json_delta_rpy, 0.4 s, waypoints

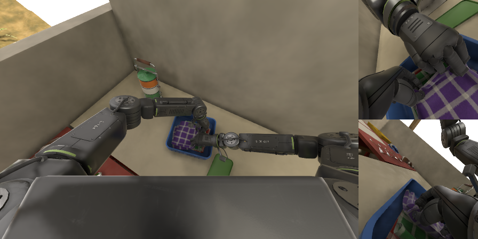R 328 -85 848, 9 34 -94, 26 90 35, 0, tips 13 35 103, 19 48 105, 6 48 104, -8 36 48, -18 35 43. L 417 -110 847, 9 32 -94, 25 91 33, 0, tips 14 -35 103, 19 -48 105, 5 -47 104, -9 -36 48, -18 -35 43. Base. Head 0 60. Camera 121 -2 1481, 50 0 -87, 0 -100 0

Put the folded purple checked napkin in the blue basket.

{"right": {"position": {"x": -2.0, "y": -8.8, "z": -0.2}, "grip": 0.25, "thumb": {"thumb_x": 0.0, "thumb_y": -13.3, "thumb_z": 2.1}, "index": {"index_x": 0.3, "index_y": 8.3, "index_z": 0.8}, "middle": {"middle_x": 0.0, "middle_y": 8.2, "middle_z": 1.0}, "ring": {"ring_x": 0.0, "ring_y": -1.6, "ring_z": 6.6}, "little": {"little_x": 0.5, "little_y": -1.5, "little_z": 5.0}}, "left": {"position": {"x": -2.0, "y": -8.6, "z": 0.3}, "grip": 0.25, "thumb": {"thumb_x": -1.3, "thumb_y": 12.8, "thumb_z": 2.0}, "index": {"index_x": 0.3, "index_y": -8.3, "index_z": 0.8}, "middle": {"middle_x": 0.0, "middle_y": -9.3, "middle_z": 1.0}, "ring": {"ring_x": 0.0, "ring_y": 1.8, "ring_z": 6.6}, "little": {"little_x": 1.0, "little_y": 2.5, "little_z": 5.6}}, "head": {"pan": 0.1, "tilt": 0.0}}
